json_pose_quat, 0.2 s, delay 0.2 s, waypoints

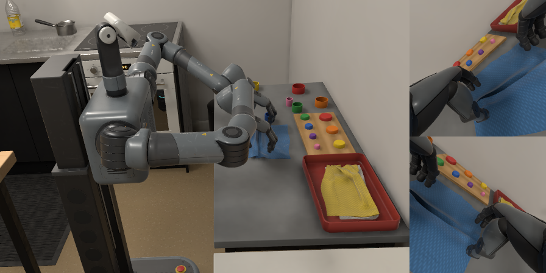R 493 144 43, 0 0 -100, 99 -13 0, 56, tips 17 11 124, 27 83 125, 6 83 125, -16 83 121. L 516 322 42, 1 0 -100, -99 12 -1, 57, tips 17 -10 124, 27 -84 125, 6 -84 124, -16 -85 121. Base. Camera 353 -1098 829, -4 86 -51, 100 1 -7
{"right": {"position": [0.493, 0.144, 0.043], "rotation": [0.001, 0.753, 0.658, -0.002], "gripper": 0.056, "thumb": [0.017, 0.011, 0.124], "index": [0.027, 0.083, 0.125], "middle": [0.006, 0.083, 0.125], "ring": [-0.016, 0.083, 0.121]}, "left": {"position": [0.516, 0.322, 0.042], "rotation": [0.001, -0.662, 0.749, -0.003], "gripper": 0.057, "thumb": [0.017, -0.010, 0.124], "index": [0.027, -0.084, 0.125], "middle": [0.006, -0.084, 0.124], "ring": [-0.016, -0.085, 0.121]}, "base": [0.000, 0.000, 0.000]}

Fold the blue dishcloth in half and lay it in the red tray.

{"right": {"position": [0.491, 0.147, 0.039], "rotation": [0.000, 0.750, 0.662, 0.000], "middle": [0.006, 0.082, 0.124]}, "left": {"position": [0.517, 0.326, 0.039], "rotation": [-0.002, -0.664, 0.748, 0.001], "gripper": 0.058, "ring": [-0.016, -0.084, 0.121]}}
